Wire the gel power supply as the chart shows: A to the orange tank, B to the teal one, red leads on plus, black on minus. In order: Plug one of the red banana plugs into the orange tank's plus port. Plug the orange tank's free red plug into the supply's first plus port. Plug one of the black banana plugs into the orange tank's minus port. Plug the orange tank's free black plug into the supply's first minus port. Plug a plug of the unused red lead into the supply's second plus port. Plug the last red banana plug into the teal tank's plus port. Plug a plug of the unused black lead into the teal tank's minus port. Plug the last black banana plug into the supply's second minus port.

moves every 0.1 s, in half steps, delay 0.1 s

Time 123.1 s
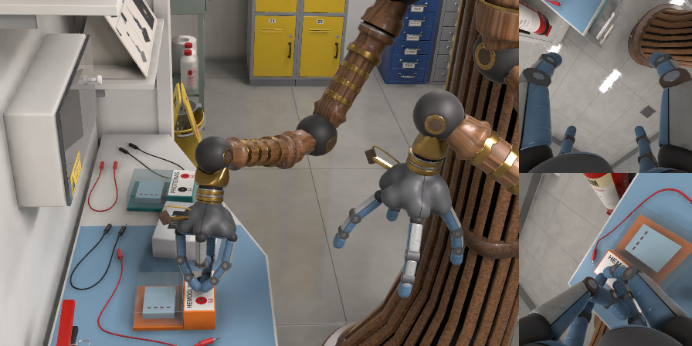C531 R478757554493588453513547587000t500534621i508500677m500535679r491500677e545723668 L572702518490599503505498600195t500610679i610500679m500390679r390500679e669680497

R500506503518500499500
R502508504t500500501
R502508504t500500501
R502508504t500500501
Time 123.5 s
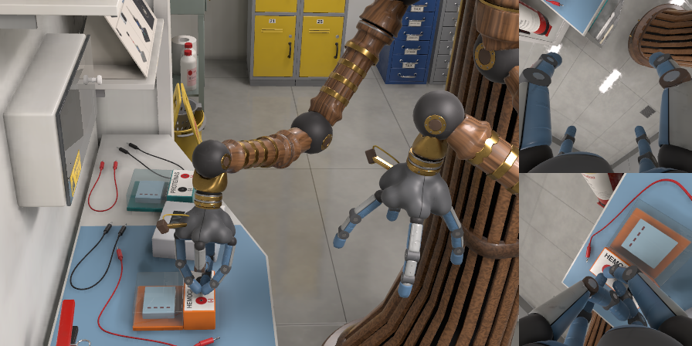C531 R478759554494593463513537592000t500534621i508500677m500535679r491500677e541719663 L572702518490599503505498600195t500610679i610500679m500390679r390500679e669680497

R502504504
hold
R502492501t500500499
R501482498
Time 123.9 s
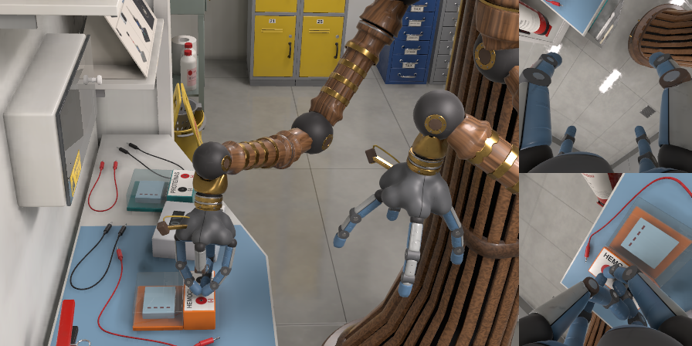C531 R478760554494593463513537592000t500534621i508500677m500534679r491500677e542719663 L572702518490599503505498600195t500610679i610500679m500390679r390500679e669680497

R501480498
hold
Rt500500501
R500498503
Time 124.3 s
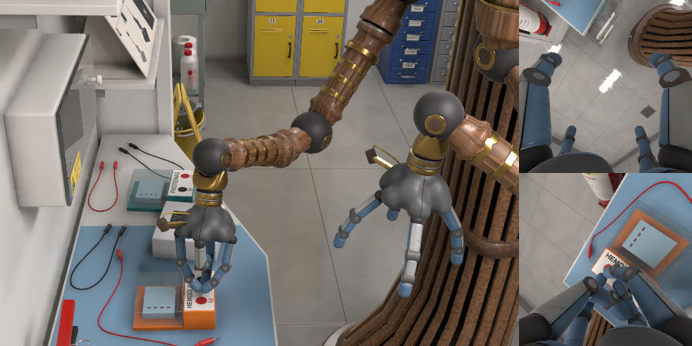C531 R478758554494593463513537592000t500534621i508500677m500535679r491500677e541719662 L572702518490599503505498600195t500610679i610500679m500390679r390500679e669680497

hold
R501490506502490504500
R503478510504478508500
R503474510507454518500t500500499
R502480507514424528500
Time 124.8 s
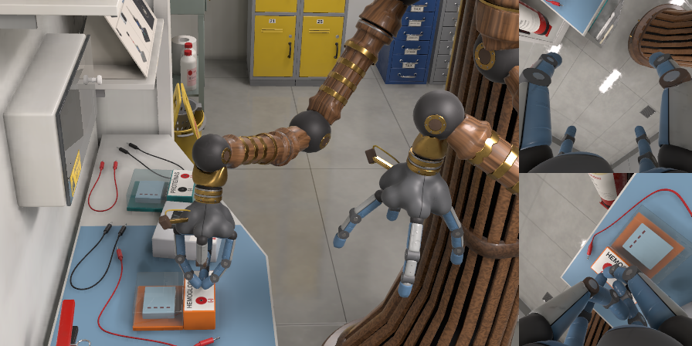C531 R478754555494593465493535593000t500534621i508500677m500535679r491500677e539718663 L572702518490599503505498600195t500610679i610500679m500390679r390500679e669680497

R502484507518406533500e458470499
R504484505519402531500
R501486508519400529500t500500501
R503486510518400526500
